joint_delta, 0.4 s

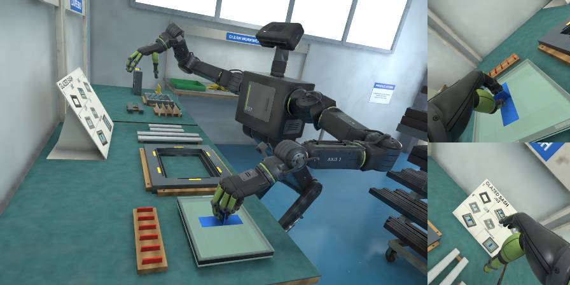R joints 107 67 -74 110 -105 83 -138, 497 -304 294, 17 0 -99, 99 0 17, 96, tips 15 -12 123, 21 106 124, 4 106 125, -13 107 122, -28 104 102. L joints 51 77 -54 98 78 -39 5, 535 395 58, 21 -6 -98, -94 27 -22, 5, tips 15 -37 125, 24 -57 126, 6 -57 126, -10 -40 66, -21 -39 60. Torso joints 326. Base. Camera 933 839 454, -57 -75 -34, -82 55 14

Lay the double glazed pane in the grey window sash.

L500500500500500500500495t502482493i499510497m499510496r500499499l500500498
